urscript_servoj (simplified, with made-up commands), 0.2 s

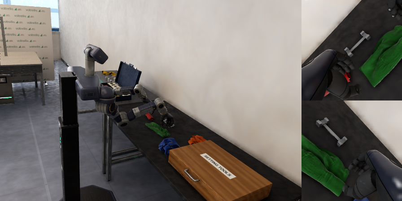R joints -39 53 48 77 -24 -82 -26, 610 -80 941, -5 -1 -100, 96 27 -5, 40, tips 15 19 124, 21 74 125, 4 75 125, -13 75 122, -28 77 110. L joints 37 64 -72 92 42 -80 38, 567 140 960, -5 0 -100, -99 12 5, 40, tips 15 -19 124, 21 -74 125, 4 -74 125, -13 -75 122, -27 -76 109. Torso joints 597. Base. Camera -312 -1577 1799, 43 83 -35, 90 -43 8
right: servoj([-0.6767, 0.9195, 0.8294, 1.3406, -0.4148, -1.4345, -0.4455])
right: rq_move(148)
right: set_thumb([0.015, 0.019, 0.124])
right: set_index([0.021, 0.074, 0.125])
right: set_middle([0.004, 0.075, 0.125])
right: set_ring([-0.013, 0.075, 0.122])
right: set_little([-0.028, 0.077, 0.110])
left: servoj([0.6490, 1.1103, -1.2586, 1.5992, 0.7356, -1.3882, 0.6651])
left: rq_move(149)
left: set_thumb([0.015, -0.019, 0.124])
left: set_index([0.021, -0.074, 0.125])
left: set_middle([0.004, -0.074, 0.125])
left: set_ring([-0.013, -0.075, 0.122])
left: set_little([-0.027, -0.076, 0.109])
set_torso([0.597])
set_base([0.000, 0.000, 0.0000])

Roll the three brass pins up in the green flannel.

right: servoj([-0.6302, 0.9573, 0.8144, 1.2580, -0.4207, -1.4235, -0.4589])
right: set_index([0.021, 0.074, 0.126])
right: set_little([-0.028, 0.076, 0.110])
left: servoj([0.5846, 1.1132, -1.2487, 1.5043, 0.7388, -1.3556, 0.6541])
left: set_little([-0.027, -0.077, 0.109])
set_base([0.000, 0.000, 0.0002])
